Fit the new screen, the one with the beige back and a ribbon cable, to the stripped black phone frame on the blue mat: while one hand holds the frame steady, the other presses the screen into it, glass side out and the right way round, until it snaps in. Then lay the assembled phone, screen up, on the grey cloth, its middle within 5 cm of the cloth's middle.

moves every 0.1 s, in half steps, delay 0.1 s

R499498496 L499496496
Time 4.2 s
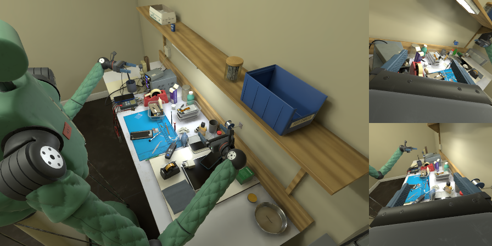C543 R536680427460513591591495541110e475731301 L410687584599512487489485402110e297736494

Re512488489
Re524472465
R500496498e533460451
Re535456448
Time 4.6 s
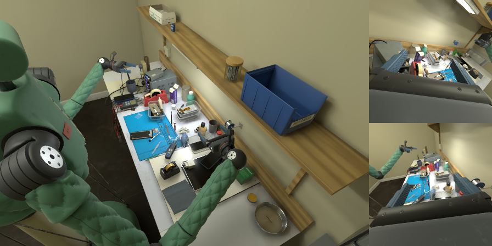C543 R536680427460513591591495541110e477728297 L411687584599512487489485402110e297736494

Re534456453
Re534452453
Re532452457 L498496498
Re533450459
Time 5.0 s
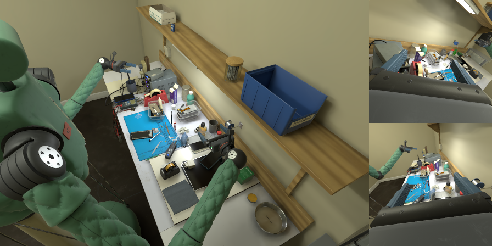C543 R536680427460513591591495541110e484719286 L411687584599512487489485402110e297736494

Re527460470
hold
R497498496
hold
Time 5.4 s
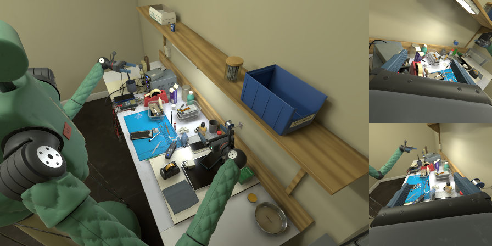C543 R536680427460513591591495541110e489711279 L410687584599512487489485402110e297736494

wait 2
R504494501505508493471 L505494507510486500471
R511492506507518484500 L512490518522470500500
R518490509512530475500 L517482525536452497500
R522486510514538469500 L518476529546442495500
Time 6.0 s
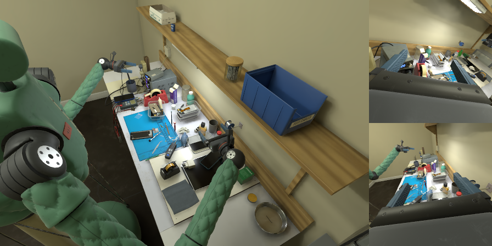C543 R537680428466513593593489535100e487712278 L412687586599512498499493400110e298737492

R520480508516540466500 L513466524552438494500
R518476507517540464500 L507456515558440493500e579552424
R515472503519540462500 L503450504564442492500e593554415
R510472500517538462500 L501448494566446491500e594548417
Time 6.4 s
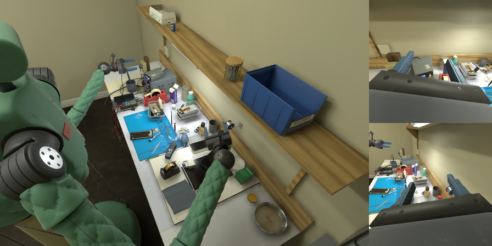C543 R542676430496507600593464507081e482715274 L415680592591501542540527413081e307746478

R504468499519534460500 L501450484566448493500e581538423
R498464498521532459500 L502450479566450493500e557524438
R493464497521532459500 L503452473570452495500e519510464
R491462496520532457500 L504456469570454495500e481496496
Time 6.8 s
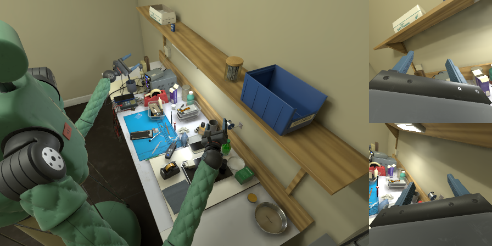C543 R544670430521491597577440478081e475721274 L415670589569470566568557454081e322754463

R487464498522530455500 L505462464572454494500e454486525
R484466499522528455500 L508466460572458494500e451480550
R482468500522528455500 L517474450575462496500e454474568
R481470498520526457500 L520480443576468493500e467472580
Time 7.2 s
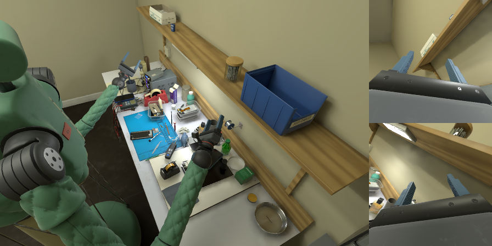C543 R542663429535468588547425454081e466729279 L417662582546434559576564512081e315752465

R481470496520526455500 L523486439578474495500e478468588
R479474496520528455500 L526492436581480497500e488464594
R477476496520526455500 L529502437582486500500e487456602
R473476497522526455500 L532512435585490506500e485448611
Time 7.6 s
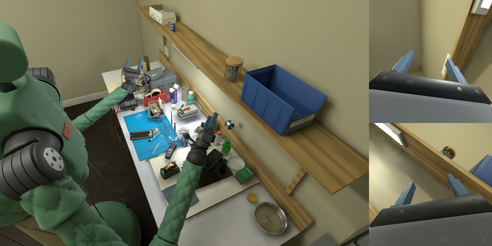C543 R538658429537444575511423437081e467729280 L422659570534409523571541557081e309746481

R471480497522524455500 L533520439583492510500e486442609
R467486498521524453500 L533524439585494510500
R467488498519524451500 L530534443586502512500
R468494504513522453500 L527544450582508515500
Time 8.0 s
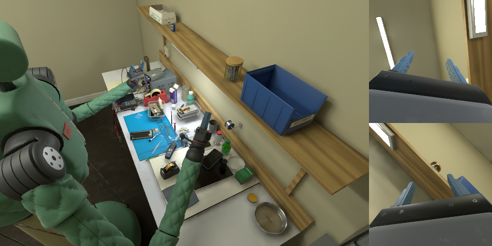C543 R532654429527423558474436428081e470730285 L429663557539413469565502576081e306735502

R470500512501524453500 L524550455583512517500
R471506518493526452500 L523552459583514517500e502410606
R472510522489528453500 L520556466581516521500e506404603
R474512521489528453500 L517560474580520525500e509398600
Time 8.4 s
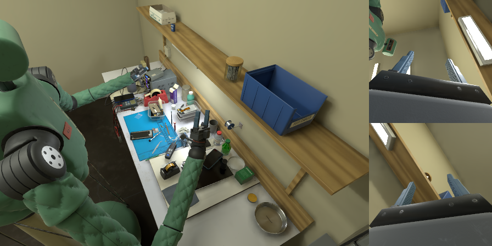C543 R526654432508416553442453434081e474728289 L434674547541449424572468561081e304717524

R473514518489526453500 L511564482579520527500e514398593
R473516518490526449500 L509564486581522527500e521398586
R474516515490524451500 L510562490579520529500e527404574
R474514515492524451500 L512556498577518530500e533412565
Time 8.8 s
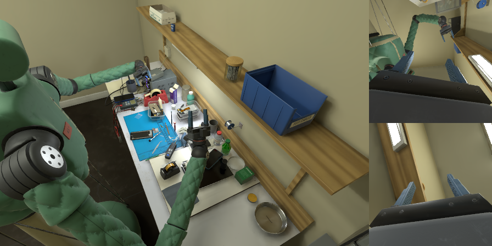C543 R520658437490421560416474452081e479725289 L437689543532506405586457526081e305696543

R470518516494522448500 L511556502577516532500e539424556
R472522516496522448500 L511554504577516532500e548440546
R472524516496522448500 L516548507577510532500e554456536
R472526516496520448500 L520542506579504529500e558474527
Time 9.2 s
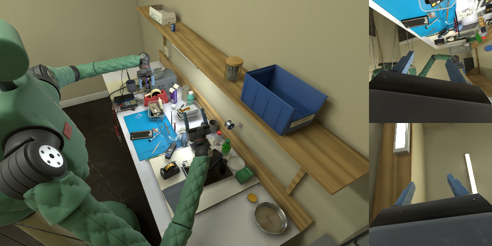C543 R514662441473430566405505468081e483721288 L440701543512561422596472493081e311680555

R472526516496518448500 L525536505578500526500e565492518
R472530516498516447500 L530530506580494523500e572504513
R472534516500516447500 L531528504578486524500e579516507
R472534516500516445500 L530526498572476523500e584528500
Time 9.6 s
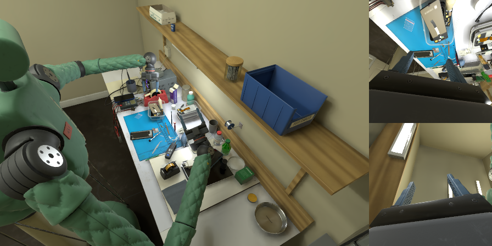C543 R509669445459445573411540480081e487717288 L445710545496594467599499484081e322675559

R472536516502514447500 L526522489563460522500
R472538516502512449500 L522520479556450518500e583520496
R476534513502508457500 L516516479545454514500e573510500
R481524508502506467500 L511510484533464510500e560494505
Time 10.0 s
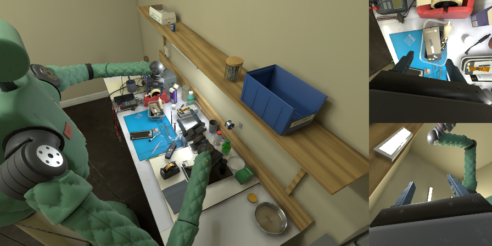C543 R503677449449462577431572490081e490714288 L451716544482598510598516515081e337679559

R485520507501506471500 L507510484526468509500e558472513
R487518507501506471500 L508508486524472508500e557446521
R482530510503506463500 L504528489517482505500e547446519
R474542515505506452500 L501552494509492502500e531462512
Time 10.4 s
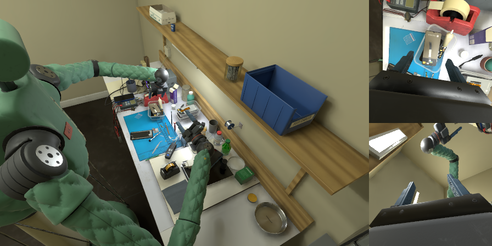C543 R500683452445473579449586493081e492712288 L453719541471592526590516541081e348672562

R471550518506504446500 L498564498e520480506
R471552518506504446500 L498562498e516500499
R476544515505504454500 L499546496
R484532511503504465500 L499534496
